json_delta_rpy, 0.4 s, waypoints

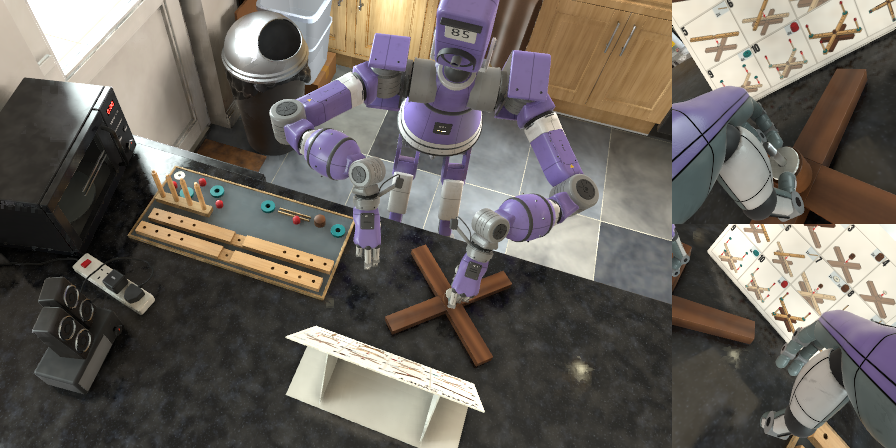R 539 -155 132, 0 0 -100, 99 17 0, 50, tips 15 14 124, 24 79 125, 6 79 125, -10 41 66. L 581 71 51, 1 -13 -99, -99 12 -2, 17, tips 17 -24 107, 17 -68 108, 6 -45 63, -11 -43 56. Base. Camera 1288 -120 1345, -56 -9 -82, -18 98 1

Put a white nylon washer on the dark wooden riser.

{"right": {"position": {"x": 0.9, "y": -73.1, "z": -11.2}, "rotation": {"roll": 0.1, "pitch": 0.0, "yaw": -0.2}, "grip": 0.45, "thumb": {"thumb_x": 0.1, "thumb_y": 6.8, "thumb_z": 0.0}, "index": {"index_x": -0.7, "index_y": -3.1, "index_z": 0.0}, "middle": {"middle_x": 0.0, "middle_y": -3.2, "middle_z": 0.0}, "ring": {"ring_x": 0.0, "ring_y": -0.1, "ring_z": -0.4}}, "left": {"position": {"x": -0.1, "y": -0.1, "z": -0.9}, "grip": 0.22, "thumb": {"thumb_x": 0.0, "thumb_y": 3.1, "thumb_z": 0.0}, "index": {"index_x": -0.1, "index_y": -3.2, "index_z": 0.3}, "middle": {"middle_x": 0.0, "middle_y": -0.1, "middle_z": 0.0}, "ring": {"ring_x": 0.0, "ring_y": 0.9, "ring_z": 0.0}}, "base": {"forward": 0.0, "left": -0.2, "turn_left": 0.0}}
